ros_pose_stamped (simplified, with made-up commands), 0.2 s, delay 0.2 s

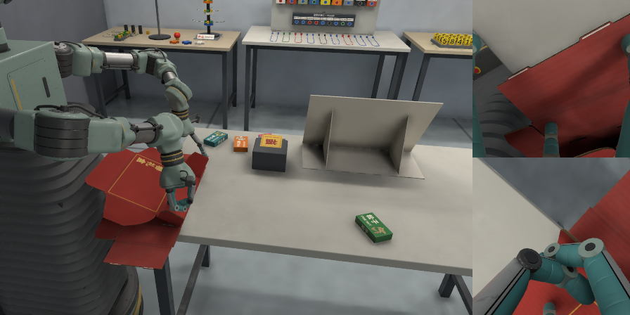R 564 -145 839, 24 -27 -93, -96 -20 -18, 91, tips 0 32 93, -14 -8 111, -99 54 127. L 441 257 793, 2 -3 -100, 100 1 2, 142, tips 0 82 147, 71 -41 147, -72 -42 146. Base. Camera 808 -880 1469, -12 86 -50, 99 15 1
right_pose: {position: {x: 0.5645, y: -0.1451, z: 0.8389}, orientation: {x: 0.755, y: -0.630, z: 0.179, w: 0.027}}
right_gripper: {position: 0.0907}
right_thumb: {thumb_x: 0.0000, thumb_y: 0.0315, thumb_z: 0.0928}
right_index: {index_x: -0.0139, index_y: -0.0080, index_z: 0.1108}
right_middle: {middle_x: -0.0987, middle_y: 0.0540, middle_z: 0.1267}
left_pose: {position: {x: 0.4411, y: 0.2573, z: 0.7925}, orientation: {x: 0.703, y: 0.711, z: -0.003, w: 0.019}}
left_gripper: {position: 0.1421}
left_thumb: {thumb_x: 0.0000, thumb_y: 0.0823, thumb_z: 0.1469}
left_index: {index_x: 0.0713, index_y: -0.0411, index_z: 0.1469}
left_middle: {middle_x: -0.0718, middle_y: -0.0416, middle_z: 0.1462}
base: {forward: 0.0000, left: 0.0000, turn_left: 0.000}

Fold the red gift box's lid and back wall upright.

right_pose: {position: {x: 0.6000, y: -0.1620, z: 0.8510}, orientation: {x: 0.765, y: -0.640, z: 0.062, w: 0.014}}
right_gripper: {position: 0.0911}
right_thumb: {thumb_x: 0.0000, thumb_y: 0.0286, thumb_z: 0.1019}
right_index: {index_x: -0.0181, index_y: -0.0108, index_z: 0.0976}
right_middle: {middle_x: -0.0931, middle_y: 0.0628, middle_z: 0.1278}
left_pose: {position: {x: 0.4389, y: 0.2575, z: 0.7737}, orientation: {x: 0.702, y: 0.712, z: -0.012, w: -0.013}}
left_gripper: {position: 0.1339}
left_thumb: {thumb_x: 0.0000, thumb_y: 0.0701, thumb_z: 0.1499}
left_index: {index_x: 0.0709, index_y: -0.0404, index_z: 0.1472}
left_middle: {middle_x: -0.0608, middle_y: -0.0247, middle_z: 0.1507}
base: {forward: 0.0002, left: 0.0001, turn_left: 0.000}
